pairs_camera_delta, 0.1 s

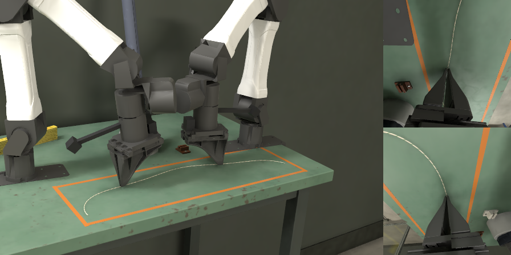R -147 114 1078, 7 90 43, -63 -29 72, 2. L 69 78 1224, -4 94 34, 30 33 -90, 4. Camera 1305, 6 -94 -33

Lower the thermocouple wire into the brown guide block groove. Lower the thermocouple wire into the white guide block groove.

R: grip=-2 | L: grip=-4
